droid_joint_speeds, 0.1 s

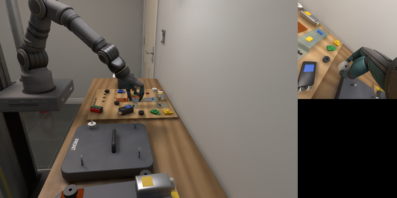R joints 38 27 10 99 24 21 -42, 531 -212 114, 0 0 -100, 99 -15 0, 15, tips 12 20 104, 12 56 105, 5 38 53. Torso joints 578. Base. Camera 478 -911 424, 14 90 -40, 99 -14 5

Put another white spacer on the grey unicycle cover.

[0.29, 0.49, -0.09, -0.79, -0.06, 0.43, -0.22, 1.00, 0.000, 0.000, 0.000, 0.000, 0.000, 0.000, 0.000, 0.000, 0.000, 0.000, 0.000, 0.000, 0.00]
